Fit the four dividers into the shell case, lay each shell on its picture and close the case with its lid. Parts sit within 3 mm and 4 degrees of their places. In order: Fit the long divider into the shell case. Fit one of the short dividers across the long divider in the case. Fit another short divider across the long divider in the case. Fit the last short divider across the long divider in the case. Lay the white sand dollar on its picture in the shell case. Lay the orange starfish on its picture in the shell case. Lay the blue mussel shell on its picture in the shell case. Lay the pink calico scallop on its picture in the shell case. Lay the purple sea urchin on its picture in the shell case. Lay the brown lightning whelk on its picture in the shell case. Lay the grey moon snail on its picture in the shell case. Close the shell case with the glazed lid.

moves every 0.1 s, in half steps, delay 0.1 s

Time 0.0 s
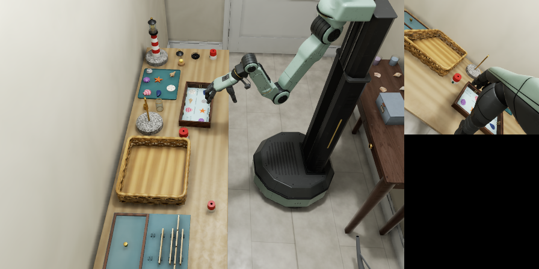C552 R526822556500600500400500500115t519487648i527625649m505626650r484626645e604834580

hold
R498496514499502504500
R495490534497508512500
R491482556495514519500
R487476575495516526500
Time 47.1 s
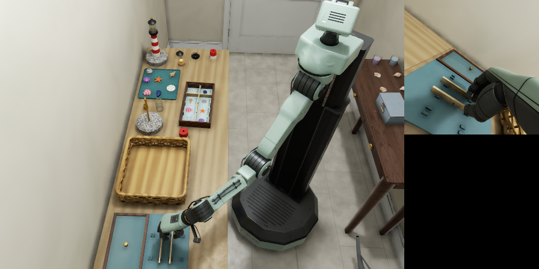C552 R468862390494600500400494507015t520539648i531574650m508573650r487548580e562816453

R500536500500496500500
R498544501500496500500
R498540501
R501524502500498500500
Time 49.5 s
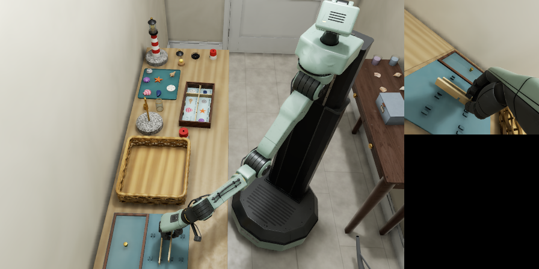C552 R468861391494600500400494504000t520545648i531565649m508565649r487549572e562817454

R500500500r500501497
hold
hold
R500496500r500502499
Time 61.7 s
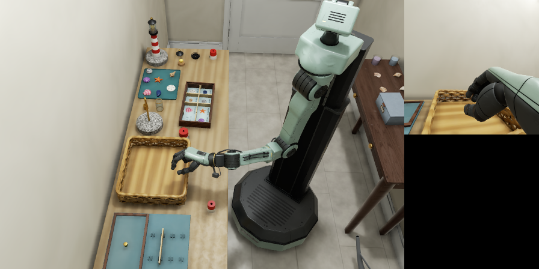C552 R470840453435574481428448546016t520539649i531574650m508574650r487549579e599845496

R473510394511480480500
R474514391511480477500
R472516392514480474500
R471520394515482471500
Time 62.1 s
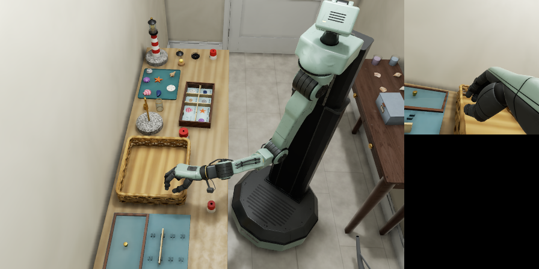C552 R466842432449584480416456532016t520539649i531574650m508574650r487549579e584839483

R474524400517484470500
R475526403517484470500
R477524412518486472500
R479522420517488475500
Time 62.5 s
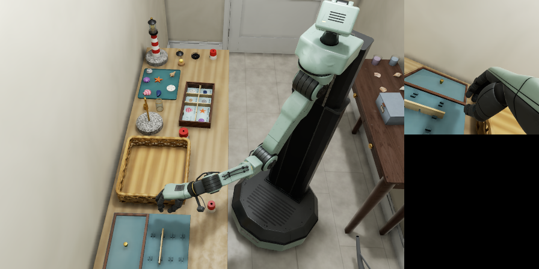C552 R461848410471595488405473517016t520539649i531574650m508574650r487549579e568828467

R480524428513488476500
R484526441511490480500
R486526449510492484500
R489528457509494487500
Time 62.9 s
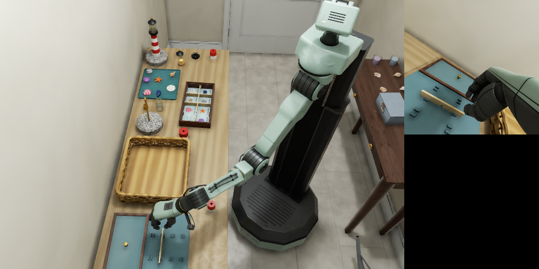C552 R458854396488599497401489507016t520539649i531574650m508574650r487549579e557814455

R494538472505496491500
R497542488
R499526498
R500508500500500500500
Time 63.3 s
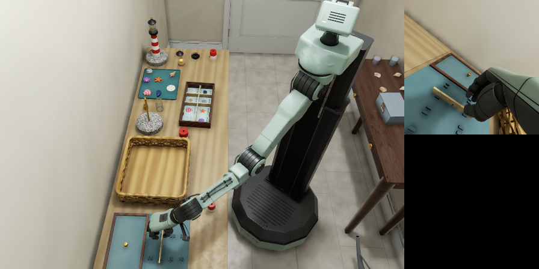C552 R456862390494600500400494504016t520539649i531574650m508574650r487549579e554809451

hold
hold
hold
hold
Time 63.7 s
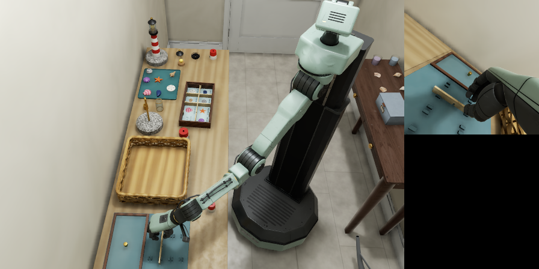C552 R457862390494600500400494504016t520539649i531574650m508574650r487549579e554809451

R500520504
R501540506497502499500
R500546504
R498538501500500500500
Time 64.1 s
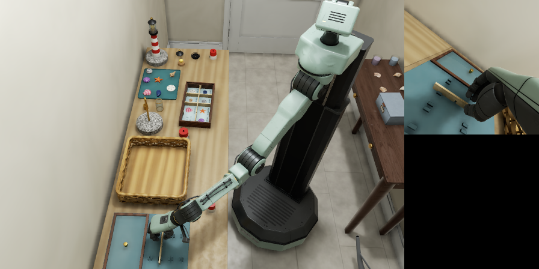C552 R457869391495600499400495505016t520539649i531574650m508574650r487549579e554809452

R500522500
hold
hold
hold
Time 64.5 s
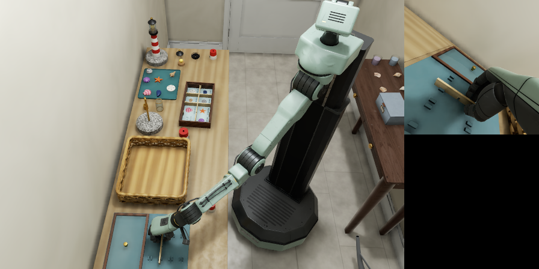C552 R457872391495600500400495505016t520539649i531574650m508574650r487549579e554809452

R500502500t500502500i500498500m500498500
Rt500505500i500494500m500494500
R500500500t500505500
Rt500505500i500494500m500494500
Rt500505500i500494500m500494500
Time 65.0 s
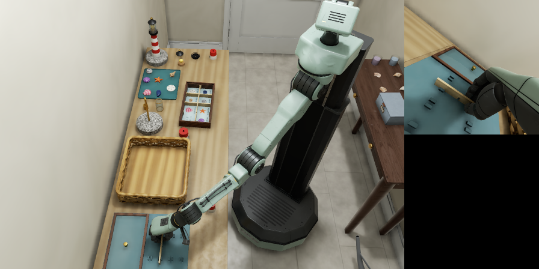C552 R457872391495600500400495505005t520544649i531568650m508568650r487549579e554809452

Rt500505500i500494500m500494500
Rt500503499i500498499m500498499
Rt501508497i499497498m499497497r500500498
Rt501513495i498495497m499495496r500500496
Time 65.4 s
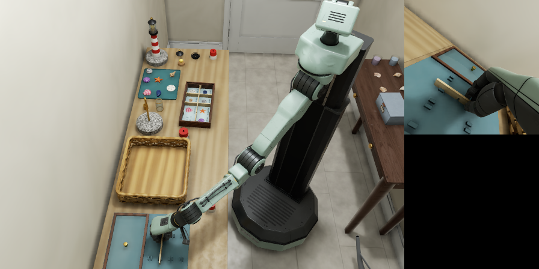C552 R456872391494600500400495505002t520544649i531565651m509565651r487549579e554809452

Rt501513495
R500496500t501513496i499493498m500493497r500500497
R500476500r500500497
R500458500r500500497
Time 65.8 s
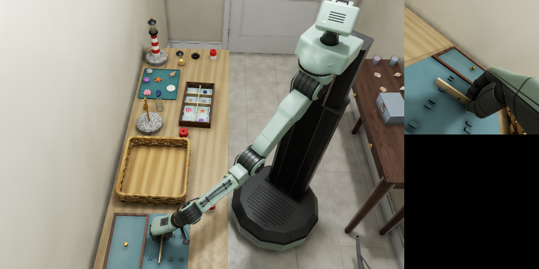C552 R457870391495600500400495505000t520546649i531565650m509565650r487549574e554809452

R500450500r500500497
R500454500r500501497
R500472500
Rr500501497
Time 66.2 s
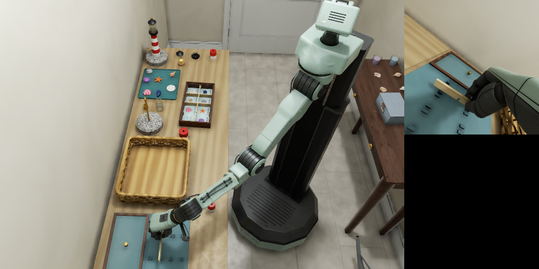C552 R457860391494600500400494505000t520546649i531565650m509565650r487550571e554809452

hold
hold
Rr500502498
hold
hold
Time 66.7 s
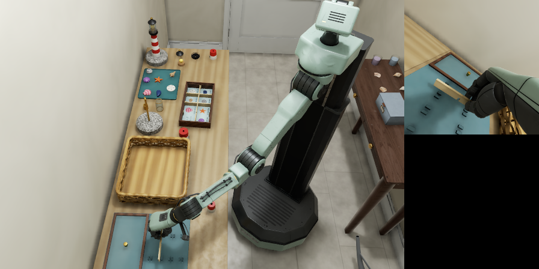C552 R457861391495600500400495505000t520546649i531565650m509565650r487551568e554809452

R504476500499498503500
R512454501497494503500
R528452503494490507500
R540460506494486511500
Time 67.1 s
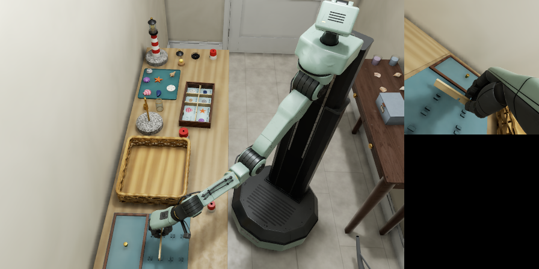C552 R458854391492600498400492502000t520546649i531565650m509565650r487552567e557814454

R545464508493482514500
R550462508493480514500
R554458508491478515500
R560456510490476516500
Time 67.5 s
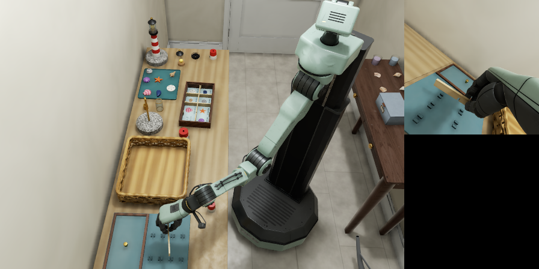C552 R470844393481598489403479487000t520546649i531565650m509565650r487552567e568826462

R566456509489474518500t502513495
R570456509490472522500
R571460511491472524500
R571464511489472523500
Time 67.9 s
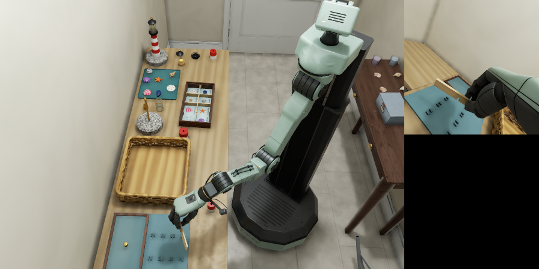C552 R483835394470593479411464472000t520546648i531565650m509565650r487552567e581836473

R570468509490470522500
R569474510491472524500
R569478510491472524500
R569484510491472524500
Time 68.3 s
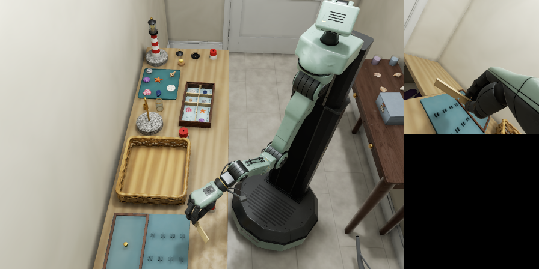C552 R498827396459584465427447457000t520546648i531565650m509565650r487552567e594842486

R569488510490474527500
R569492510490474527500
R567496511492472526500
R560496510491476524500
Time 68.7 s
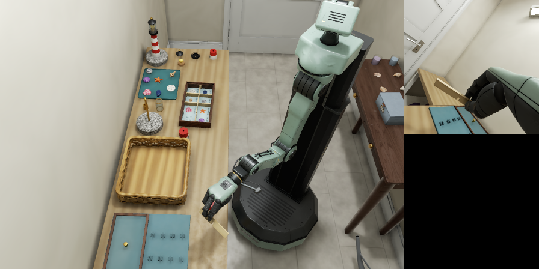C552 R513824398452573451449431448000t520546648i531565650m509565650r487552567e607845499

R545498508493482519500
R530500504495488513500
R513500500
hold
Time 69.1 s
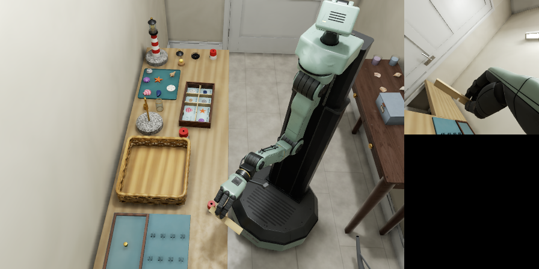C552 R522823399449564442465423446000t520546648i531565650m509565650r487552567e613846505

R500502500499498498500
hold
hold
B499500501
